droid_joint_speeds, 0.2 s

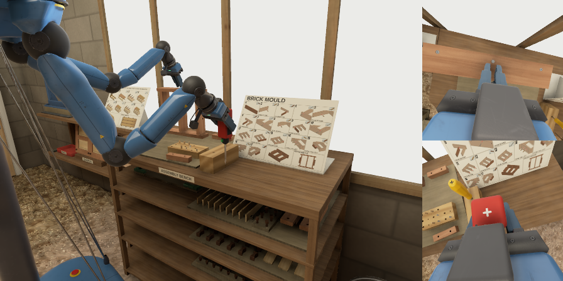R joints 30 17 116 24 -93 -25, 584 -407 200, 70 5 -71, 8 -100 0, 46. L joints -7 59 66 -10 -96 17, 795 173 305, 49 13 -87, 25 -97 0, 12. Torso joints 641. Base. Camera -122 -1107 455, 63 71 -30, 74 -67 -3

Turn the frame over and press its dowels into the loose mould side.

[0.00, 0.00, 0.00, 0.00, 0.00, 0.00, 0.61, 0.00, 0.00, -0.02, 0.00, 0.02, 0.00, 0.87, 0.000, 0.000, 0.000, 0.00]
